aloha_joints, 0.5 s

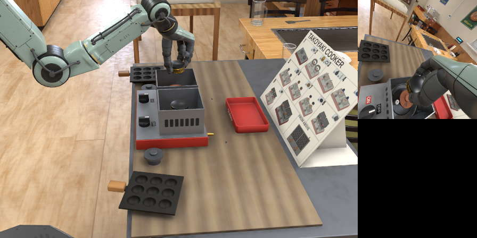R joints 12 23 98 21 -90 -30, 680 -34 172, -1 0 -100, 91 41 -1, 48, tips 19 22 149, 31 90 150, 7 90 149, -14 51 67. Torso joints 705. Camera 95 -1100 719, 41 74 -53, 87 -49 0
[0.201, 0.404, 1.704, 0.359, -1.565, -0.525, 0.42, 0.019, 0.022, 0.149, 0.031, 0.090, 0.150, 0.007, 0.090, 0.149, -0.014, 0.051, 0.067, 0.705]

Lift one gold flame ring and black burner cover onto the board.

[0.016, 0.493, 1.485, 0.279, -1.394, -0.432, 0.29, 0.022, 0.054, 0.141, 0.029, 0.073, 0.147, 0.007, 0.075, 0.145, -0.013, 0.051, 0.068, 0.705]
